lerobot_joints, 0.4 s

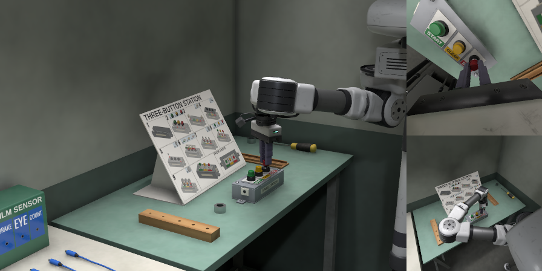R joints -67 101 94 132 83 79 -123, 595 7 91, -1 -1 -100, 86 -51 -1, 18. Torso joints 628. Camera -208 1552 675, 54 -80 -28, -83 -56 -1
{"j1.pos": -67.0, "j2.pos": 101.4, "j3.pos": 94.1, "j4.pos": 131.8, "j5.pos": 83.3, "j6.pos": 79.2, "j7.pos": -123.3, "grip.pos": 16, "t1.pos": 628.0}

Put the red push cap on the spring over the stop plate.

{"j1.pos": -66.8, "j2.pos": 101.2, "j3.pos": 94.6, "j4.pos": 131.8, "j5.pos": 83.7, "j6.pos": 79.0, "j7.pos": -123.5, "grip.pos": 13, "t1.pos": 628.0}
